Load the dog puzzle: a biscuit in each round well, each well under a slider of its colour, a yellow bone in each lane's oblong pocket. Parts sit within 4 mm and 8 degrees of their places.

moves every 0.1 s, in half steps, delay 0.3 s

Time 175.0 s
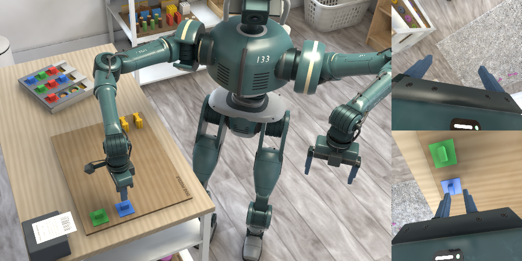C543 R449796490500600500454500589030e433727562 L599755481501600500596499473110e650692536

hold
R497516497499502501500
R497532497
R497540500499502501500
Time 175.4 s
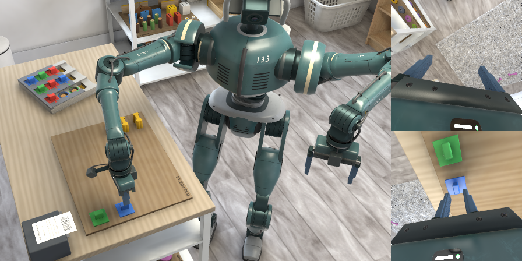C543 R450797489500600500455500589030e434727561 L598755482501600500596499473110e650692536

R499538501499500501480
R499524501
R500512500
hold
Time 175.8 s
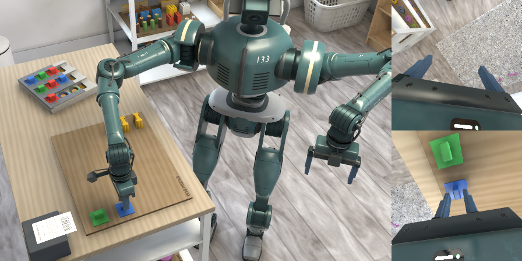C543 R449804489499600499456501590027e434731561 L598755482501600500596499473110e650692536

hold
hold
R500502500500500500494
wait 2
R501478501
R499454507
R487438532500498500500
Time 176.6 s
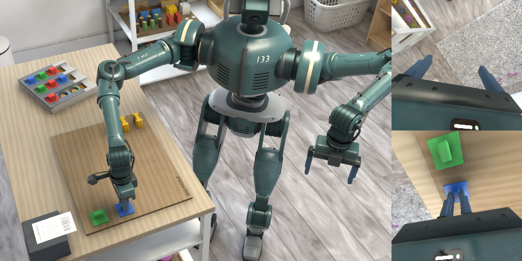C543 R449805489499600499456501590015e434731560 L599755482501600500596499473110e650692536

R475438564501496499500
R466456589501494499500
R461478603503494500500
R458494609504494501500
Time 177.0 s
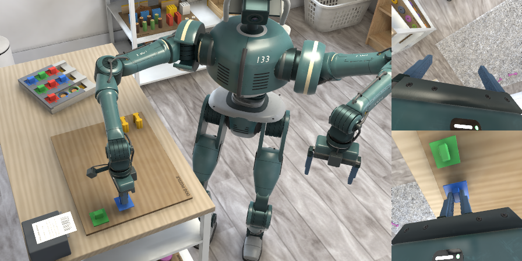C543 R448796493499600499455501589015e429725568 L599755481501600500596499473110e650692536

R458498609503494500500e460500605
R458500609501494501500e468502607
R460500607501494501500
R458500609503494500500
